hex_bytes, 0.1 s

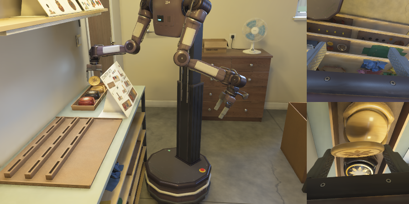R -465 586 1954, -6 98 -20, 99 8 9, 86. L 365 626 1399, -46 89 0, -1 0 -100, 110. Base. Camera 696, -1 37 93, 100 2 0

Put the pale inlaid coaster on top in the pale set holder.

87F84C8017E17608A64DA800800800800800800000800800800
